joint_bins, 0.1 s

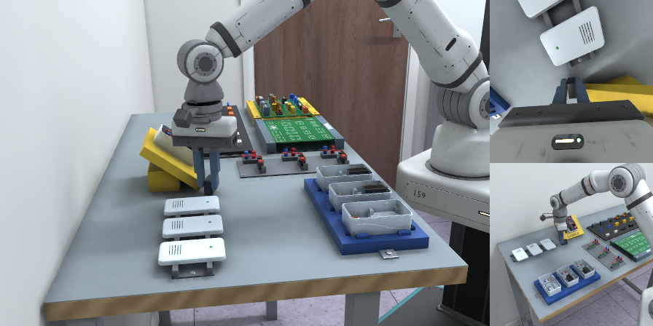R joints 23 37 85 0 58 -58, 617 -236 855, 0 0 -100, 58 -82 0, 16. Torso joints 377. Camera 1133 454 1200, -62 -70 -34, -74 67 -3

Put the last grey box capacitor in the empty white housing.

127 124 126 128 134 134 22 128
